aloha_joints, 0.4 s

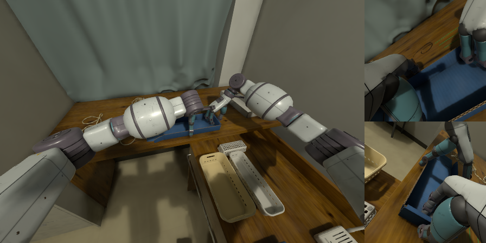R joints 88 46 -51 78 99 -89 -70, 777 -302 123, 0 -5 -100, -8 100 -5, 13, tips 22 42 152, 30 75 154, 6 77 153. L joints 99 16 -77 98 34 -93 79, 757 -123 131, 0 0 -100, -100 -8 0, 119, tips 21 15 151, 30 -142 145, 5 -137 151. Torso joints 409. Base. Head -9 40. Camera 229 -12 610, 76 -11 -64, -15 -99 0
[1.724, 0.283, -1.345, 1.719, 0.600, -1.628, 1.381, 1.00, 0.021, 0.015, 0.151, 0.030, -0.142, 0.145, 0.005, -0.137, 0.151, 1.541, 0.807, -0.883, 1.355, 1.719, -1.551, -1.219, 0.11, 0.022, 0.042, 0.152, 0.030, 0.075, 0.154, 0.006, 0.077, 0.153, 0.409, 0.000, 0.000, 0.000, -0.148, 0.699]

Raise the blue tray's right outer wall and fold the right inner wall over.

[1.723, 0.282, -1.344, 1.715, 0.602, -1.627, 1.379, 0.87, 0.021, -0.026, 0.155, 0.029, -0.119, 0.152, 0.006, -0.119, 0.154, 1.541, 0.804, -0.884, 1.344, 1.716, -1.550, -1.228, 0.00, 0.023, 0.058, 0.147, 0.030, 0.064, 0.150, 0.006, 0.072, 0.152, 0.409, 0.000, 0.000, 0.000, -0.148, 0.699]
